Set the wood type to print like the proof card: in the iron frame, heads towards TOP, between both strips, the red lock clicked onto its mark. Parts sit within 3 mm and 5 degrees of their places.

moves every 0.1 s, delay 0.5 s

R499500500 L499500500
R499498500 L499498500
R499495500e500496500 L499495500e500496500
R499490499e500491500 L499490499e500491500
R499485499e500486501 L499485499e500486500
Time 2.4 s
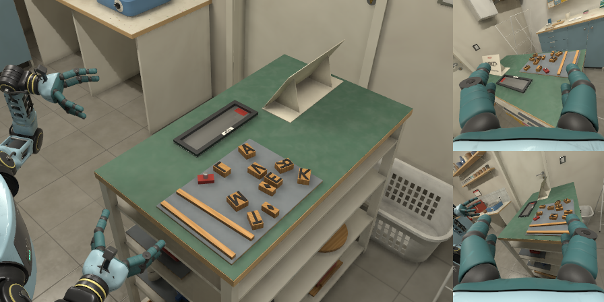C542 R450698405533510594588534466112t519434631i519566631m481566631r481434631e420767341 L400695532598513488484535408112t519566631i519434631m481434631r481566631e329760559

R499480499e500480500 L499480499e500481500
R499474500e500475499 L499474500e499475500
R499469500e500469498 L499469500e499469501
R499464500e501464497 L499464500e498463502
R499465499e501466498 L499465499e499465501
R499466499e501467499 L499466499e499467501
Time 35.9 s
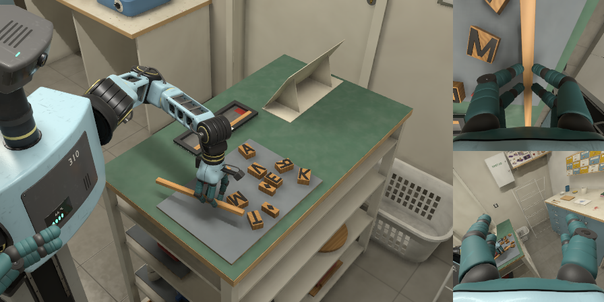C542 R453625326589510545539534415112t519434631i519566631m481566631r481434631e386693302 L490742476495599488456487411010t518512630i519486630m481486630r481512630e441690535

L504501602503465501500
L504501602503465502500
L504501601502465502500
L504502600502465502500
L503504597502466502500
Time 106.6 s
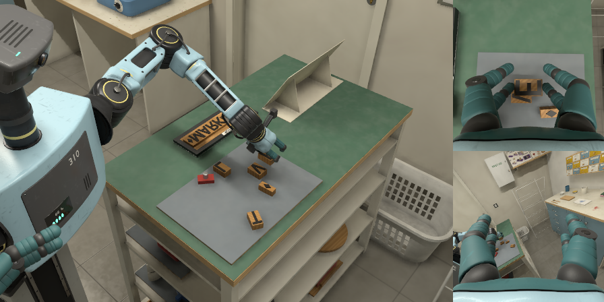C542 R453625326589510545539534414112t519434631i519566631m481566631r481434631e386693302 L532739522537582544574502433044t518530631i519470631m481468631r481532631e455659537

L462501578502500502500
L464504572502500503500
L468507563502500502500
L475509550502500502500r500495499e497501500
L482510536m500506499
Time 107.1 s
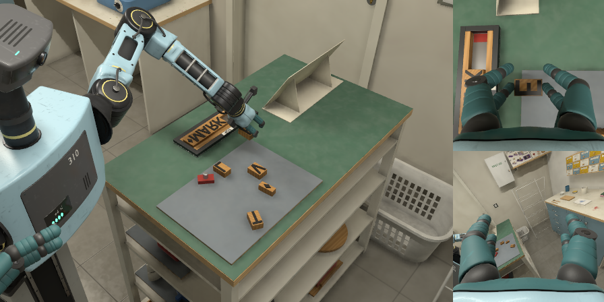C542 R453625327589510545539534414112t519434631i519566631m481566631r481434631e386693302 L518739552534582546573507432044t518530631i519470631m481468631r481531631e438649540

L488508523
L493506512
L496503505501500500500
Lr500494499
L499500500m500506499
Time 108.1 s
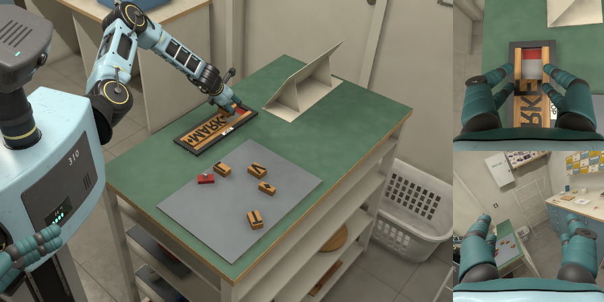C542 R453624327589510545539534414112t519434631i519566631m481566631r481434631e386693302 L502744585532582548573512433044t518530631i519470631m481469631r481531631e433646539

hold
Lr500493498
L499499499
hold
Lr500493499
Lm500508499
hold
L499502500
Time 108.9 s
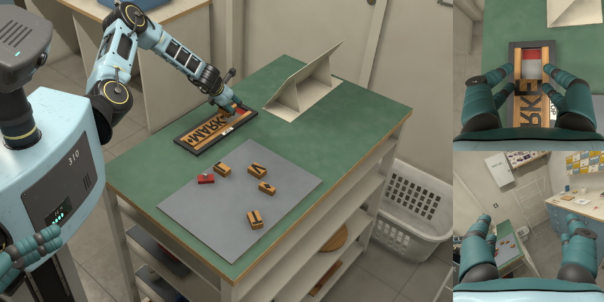C542 R453625327589510545539534414112t519434631i519566631m481566631r481434631e386693302 L503744585531582549573512433044t518530631i519470631m481469631r481531631e433646539

L500505500499500501500
L500511500
L500515500r500492499
L501515499
L501512498499500500500
L502507497
L501504498
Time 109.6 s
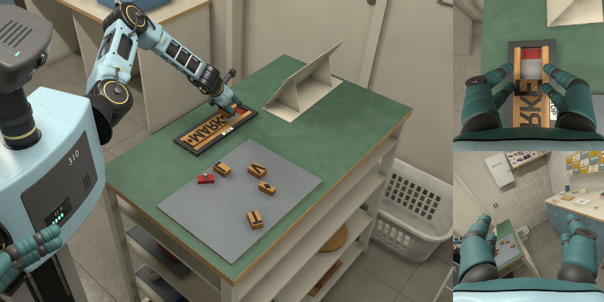C542 R453625327589510545539534414112t519434631i519566631m481566631r481434631e386693302 L503744585531582548573512433044t518530631i519470631m481469631r481531631e434646539

L500502499499500499500
L499502500498500498500r500492499
L498503501496500495500
L497505502494500493500
L496505501494500493500m500509499
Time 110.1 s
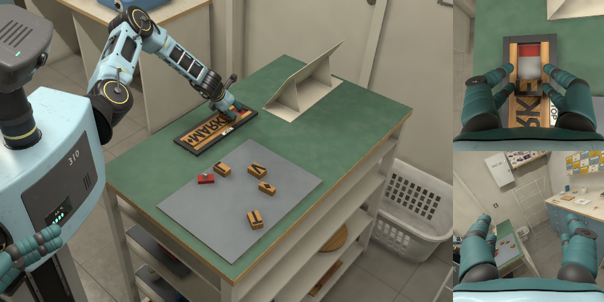C542 R453625327589510545539534414112t519434631i519566631m481566631r481434631e386693302 L503749584531583547573512432044t518530631i519470631m481469631r481531631e437649540

L495504500495500494500r500492500
L495502499
L495501498498500498500
Lm500509499
hold
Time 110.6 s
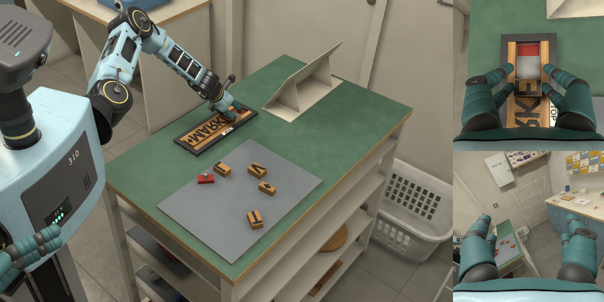C542 R453625327589510545539534414112t519434631i519566631m481566631r481434631e386693302 L503751585535583544573505432044t518530631i519470631m481468631r481530631e436649540

Lr500491498
hold
Lm500509498
hold
Lt500506500i500494500m500503499r500497498
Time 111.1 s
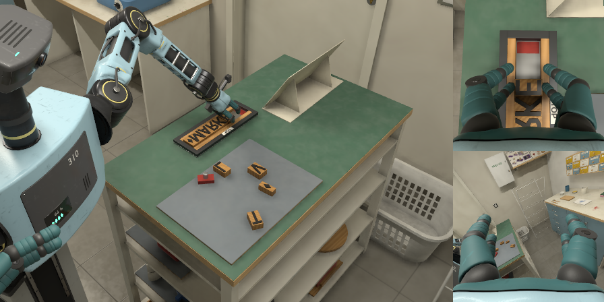C542 R453625326589510545539534414112t519434631i519566631m481566631r481434631e386693302 L502752584538583541573499432044t518530631i519470631m481469631r481531632e435649540

Lt500518500i500482500m500489500r500511499
Lm500486500r500514499
Lm500483500r500516500
Lm500484500r500510500
hold
L499499500m500497500r500502500
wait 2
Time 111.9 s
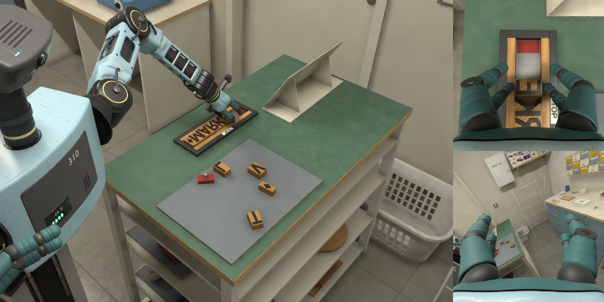C542 R453625326589510545539534414112t519434631i519566631m481566631r481434631e386693302 L502752584538583540573499432070t518544631i519458631m481465631r481538631e435649540

L499497500m500501500
L499493500
L499484500
L499474498
L500466493500501500500
L502463485500502500500
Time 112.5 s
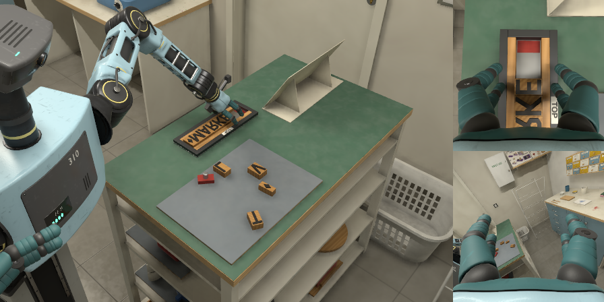C542 R453625327589510545539534414112t519434631i519566631m481566631r481434631e386693302 L502752584538583540573499432080t518548631i519452631m481451631r481548631e435649540

L505469470499504501500
L508478454499506501500
L511488436499509501500
L514495421499511501500
L516498409498512501500
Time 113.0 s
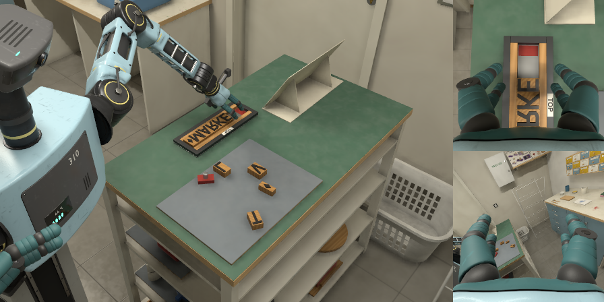C542 R453624327589510545539534414112t519434631i519566631m481566631r481434631e386693302 L502744583538583540573499432080t518548631i519452631m481451631r481548631e433644539

L518499402498513502500
L518500399498513502500e513516506
L518500398498514502500
L518500397498514502500
L518499398498514502500
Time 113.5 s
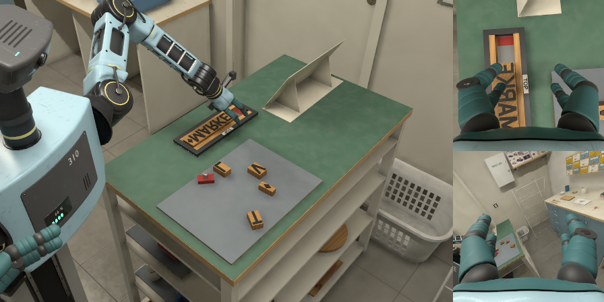C542 R453625327589510544539534414112t519434631i519566631m481566631r481434631e386693302 L505737563540584536566500425080t518548631i519452631m481451631r481548631e428639537

L518499398498514502500
L517500399498514502500
L517502400498513502500
L516504404499513502500
L514508413499511501500
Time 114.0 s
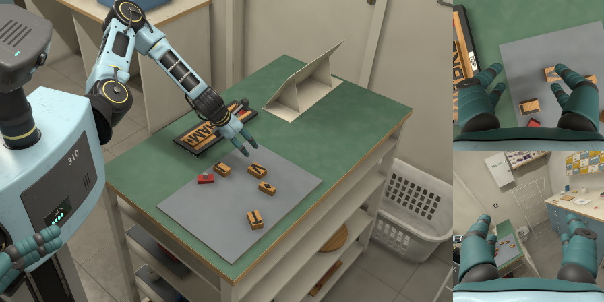C542 R453625326589510545539534414112t519434631i519566631m481566631r481434631e386693302 L513737524543586527552500415080t518548631i519452631m481451631r481548631e433644539

L512511425499510501500
L508513444499508501500
L505512462
L502509478499503500500
L500506490
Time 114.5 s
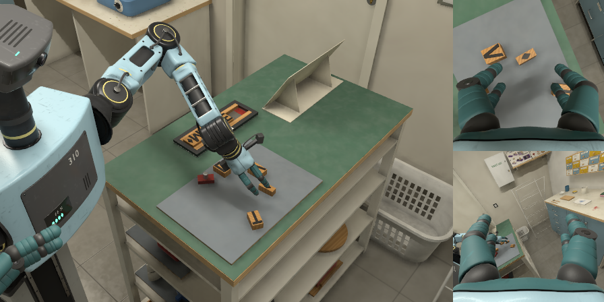C542 R453625326589510544539534414112t519434631i519566631m481566631r481434631e386693302 L520738486545588518537501407080t518548631i519452631m481451631r481548631e455659537

hold
hold
hold
hold
hold
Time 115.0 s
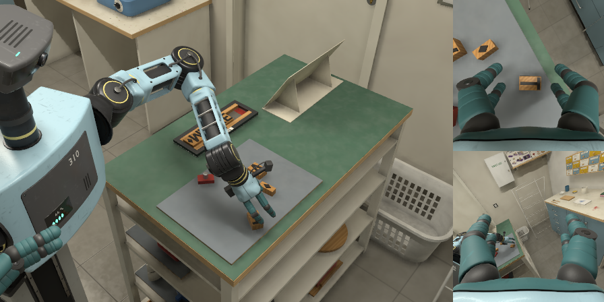C542 R453625326589510545539534414112t519434631i519566631m481566631r481434631e386693302 L523743467545588514529500404080t518548631i519452631m481451631r481548631e471672528

hold
L499500501
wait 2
L500503501t500488500i500512500m500512500r500488500
L500507501
L500516501500501500500t500488500i500512500m500512500r500488500
L500523501t500495500i500510500m500511500r500490500
L500523501t500495500i500505500m500505500r500495500
L500519501t500495500i500505500m500505500r500495500
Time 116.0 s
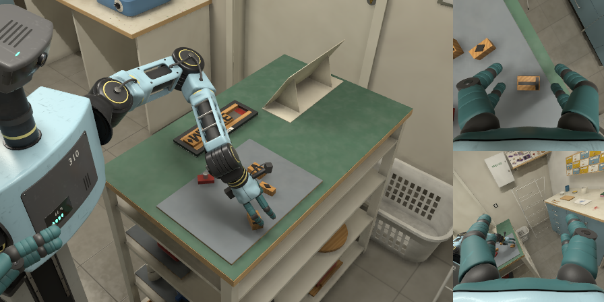C542 R453625326589510545539534414112t519434631i519566631m481566631r481434631e386693302 L523743466545588513529500404080t518548631i519452631m481452631r481548631e471673527

L499511500i500506499m500506499r500494499
Lt500489498i500518496m500518496r500482496
Lt500483495i500526492m500527492r500473492
Lt500501500i500497501m500501500r500500501
hold
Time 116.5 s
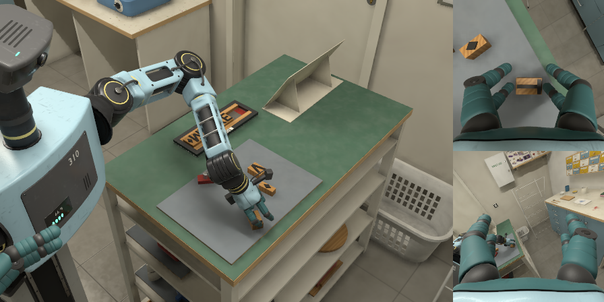C542 R453625326589510545539534414112t519434631i519566631m481566631r481434631e386693302 L523750467545588513528500404051t518534631i519467631m481467631r481533631e472675526

hold
Lr500499500
hold
L499497500m500502500r500498499
L499493500r500497499
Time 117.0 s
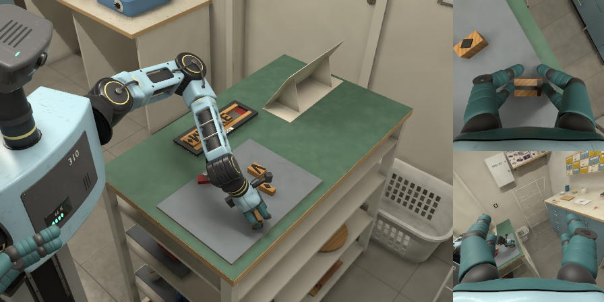C542 R453625326589510545539534414112t519434631i519566631m481566631r481434631e386693302 L523752467545588513528500404025t518523629i519482628m481469631r481531631e472676526

L499484501m500503500
L499474502
L499467507500499500500
L498465513500498500500m500504500r500497500
L496471528501496500500
L494480543501494500500r500496500
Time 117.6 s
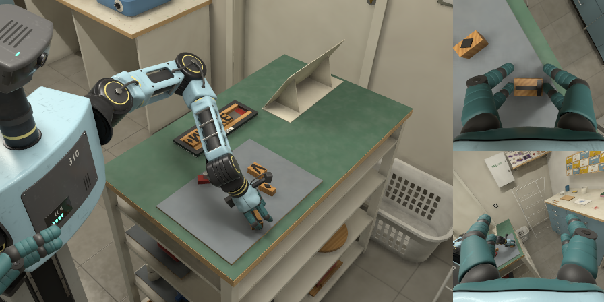C542 R453625326589510545539534414112t519434631i519566631m481566631r481434631e386693302 L523752467545588513528500404044t518530631i519470631m481468631r481532631e472676526

L492489560502492501500
L491495575502491501500e454465523
L489498585503490501500m500504499e447464521
L489499591503489501500
L487499593503488501500m500505499r500495499
